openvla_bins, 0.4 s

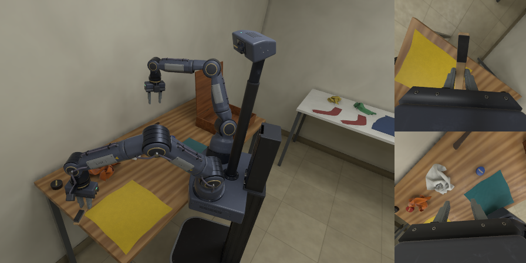R -253 -180 1417, -11 83 55, 91 -14 39, 50. L -460 303 982, -11 83 55, -99 -13 0, 21. Base. Camera 1006, 11 -83 -55

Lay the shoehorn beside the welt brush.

116 140 186 122 175 160 116 128 128 128 128 128 128 41 128 128 128
